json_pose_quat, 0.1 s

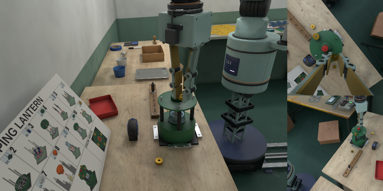R 763 495 204, 0 0 -100, -39 92 0, 23. Base. Camera 1050 998 525, -26 -83 -49, -94 33 -6
{"arm": {"position": [0.763, 0.495, 0.204], "rotation": [0.001, 0.199, -0.980, -0.002], "gripper": 0.023}, "base": [0.000, 0.000, 0.000]}

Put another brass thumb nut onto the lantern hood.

{"arm": {"position": [0.768, 0.497, 0.200], "rotation": [0.002, 0.199, -0.980, -0.002], "gripper": 0.021}}
